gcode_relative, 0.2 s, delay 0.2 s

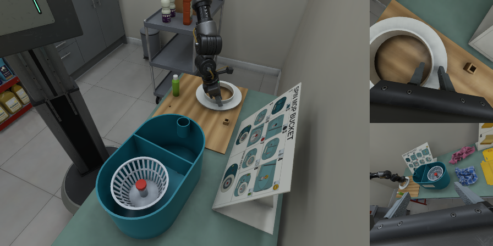R 442 -199 460, 47 69 -55, 66 -69 -30, 110. L 429 596 42, 24 31 -92, 78 -63 0, 35. Base. Camera 931 16 705, -54 41 -74, 60 80 0

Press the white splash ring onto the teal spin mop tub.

T2 G91 G1 X0.0 Y0.0 Z0.0 A0.0 B0.0 C0.0 S0.0
